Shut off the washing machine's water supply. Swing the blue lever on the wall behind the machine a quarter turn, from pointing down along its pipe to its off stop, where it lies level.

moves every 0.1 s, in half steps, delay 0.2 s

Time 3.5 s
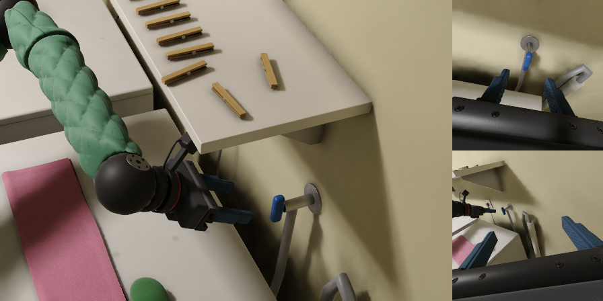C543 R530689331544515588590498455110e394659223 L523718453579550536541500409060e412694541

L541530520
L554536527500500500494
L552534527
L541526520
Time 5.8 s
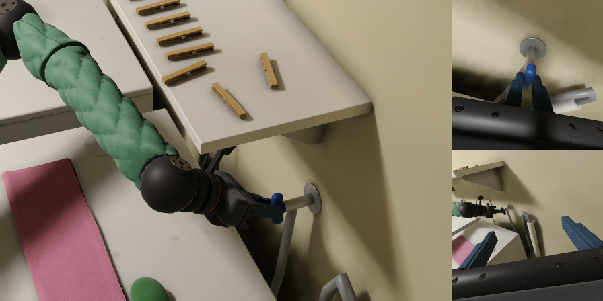C543 R530688331544515588589498455110e394659223 L540730461583549525543471415016e411703543

L494494498464486488500
L494494498464486488500
L494494498464486488500
L494494498462486487500
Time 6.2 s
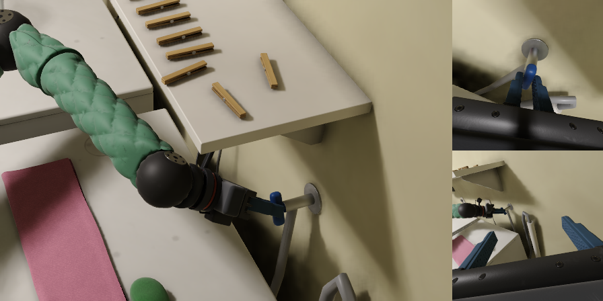C543 R530689331544515588590498455110e394659223 L540730461587546518544443430018e407713545

L494494500461486489500
L494494500461486489500
L494494500462486492500
L494494500462486492500
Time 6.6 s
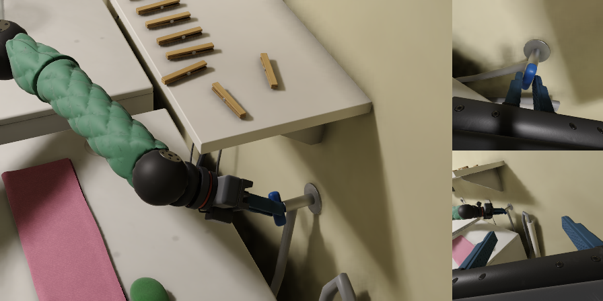C543 R530689331544515588590498455110e394659223 L540730461591541512541423451018e404720547

L494494500462486492500
R496498499 L494494500462486492500
L494494500462488494500
L494494500462488494500e502490501
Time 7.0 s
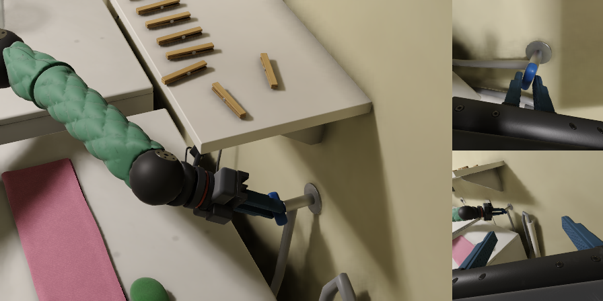C543 R530689331544515588590498455110e394659223 L540730461593536508537410476019e401725547

R496496499 L494494500463488496500
L494494500465488497500
L493494502471490497500
L493496502479494498500
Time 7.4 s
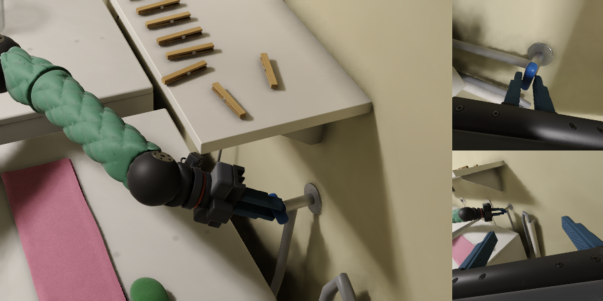C543 R530689331544515588590498455110e394659223 L540730461595532505532405503020e400728548

L493496502489496502500
hold
hold
L492496499495498502540
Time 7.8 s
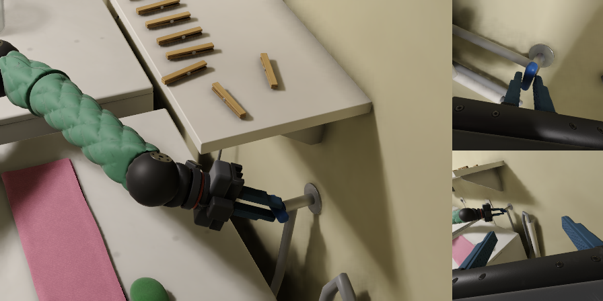C543 R530689331544515588589498455110e394659223 L540730460595531504530406514020e399730548

hold
L488494498
L487492495
L475486486
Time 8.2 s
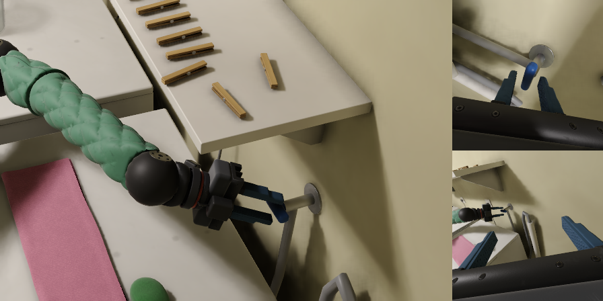C543 R529689332544515589590498456110e394659223 L539729461595531504530406515059e399730548

R499498497 L458480475500498500500
L435470462
L421464454
L419462454
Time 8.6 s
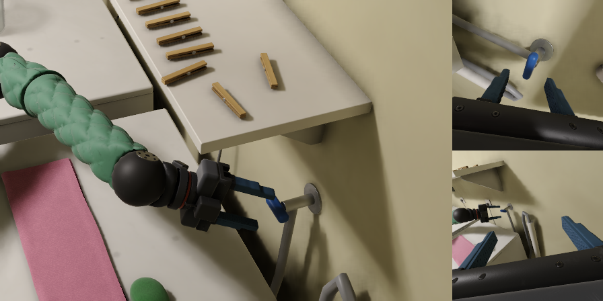C543 R530689331544515588590498455110e394659223 L533727457595531504530406516060e398732548

R496496499 L426466458
L445476470
L463482479e507478498
L481488488e506478500
